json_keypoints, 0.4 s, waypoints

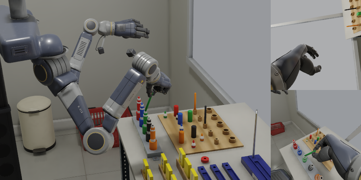R 447 -256 204, -8 41 -91, 97 26 3, 0, tips 15 36 124, 16 54 126, 6 45 62, -10 43 56, -22 41 51. L 575 89 324, 88 25 -41, -40 85 -34, 33, tips 15 -22 124, 24 -71 125, 6 -71 125, -10 -40 66, -21 -39 59. Base. Camera -236 -1629 905, 37 83 -41, 91 -42 -4
{"right": {"points": [456.7, -305.5, 313.4, 437.2, -258.7, 204.2, 456.5, -253.6, 204.8], "thumb": [14.7, 35.9, 124.0], "index": [16.3, 53.5, 125.8], "middle": [6.4, 45.1, 62.3], "ring": [-10.0, 43.1, 55.8], "little": [-21.9, 41.4, 50.9]}, "left": {"points": [470.2, 59.7, 373.0, 564.8, 112.1, 314.6, 586.0, 66.7, 332.5], "thumb": [15.0, -22.4, 124.0], "index": [23.8, -70.5, 125.4], "middle": [5.8, -70.8, 125.3], "ring": [-9.5, -40.1, 66.4], "little": [-21.2, -39.0, 59.4]}, "base": [0.0, 0.0, 0.000]}

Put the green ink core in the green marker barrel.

{"right": {"points": [449.7, -284.6, 320.5, 433.7, -248.9, 206.6, 453.1, -243.6, 207.4], "thumb": [15.8, 47.9, 120.0], "index": [18.1, 41.4, 121.4], "middle": [6.4, 45.1, 62.2], "ring": [-10.2, 43.3, 55.7], "little": [-21.6, 41.4, 50.8]}, "left": {"points": [470.1, 59.5, 373.2, 564.7, 111.8, 314.7, 585.9, 66.5, 332.5], "thumb": [15.2, -22.3, 124.0], "middle": [5.8, -71.0, 125.4], "ring": [-9.6, -40.2, 66.6], "little": [-21.1, -39.4, 59.9]}, "base": [-0.1, -0.2, 0.000]}
